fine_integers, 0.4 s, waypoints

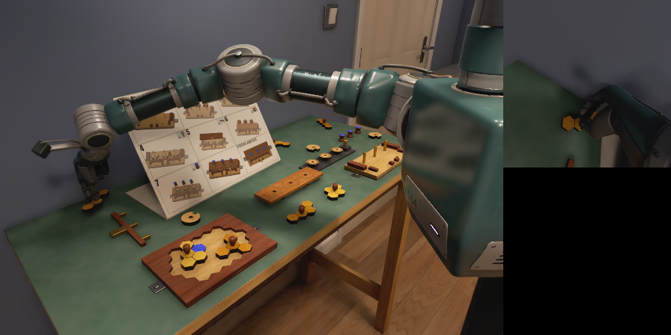R 753 -302 40, 0 0 -100, 66 -75 0, 8, tips 15 35 124, 24 55 126, 6 60 125, -10 41 64, -21 39 58. Base. Camera 328 431 461, 4 -90 -44, -100 -3 -3
75326,-30181,3969,-29410,-11011,33,768,1508,3486,12440,2396,5546,12567,610,5961,12483,-960,4055,6436,-2113,3898,5787,0,0,0

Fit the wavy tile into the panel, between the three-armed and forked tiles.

75374,-29734,6489,-29412,-11029,15,624,1533,3651,12389,2378,5472,12544,607,5891,12450,-964,4062,6428,-2098,3896,5755,2,5,1
